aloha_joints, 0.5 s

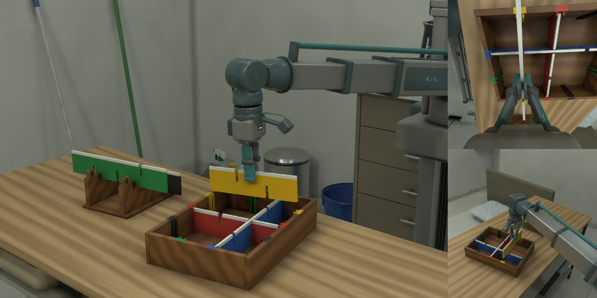R joints 11 98 153 153 3 -99 66, 792 -133 961, -1 5 -100, 97 22 0, 4. Torso joints 591. Base. Camera 1861 796 1470, -69 -66 -30, -68 73 -2
[0.191, 1.713, 0.153, 0.153, 0.047, -1.732, 1.160, 0.04, 0.591, 0.000, 0.000, 0.000]

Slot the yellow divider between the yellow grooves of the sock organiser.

[0.191, 1.696, 0.152, 0.152, 0.046, -1.714, 1.157, 0.00, 0.591, 0.000, 0.000, 0.000]
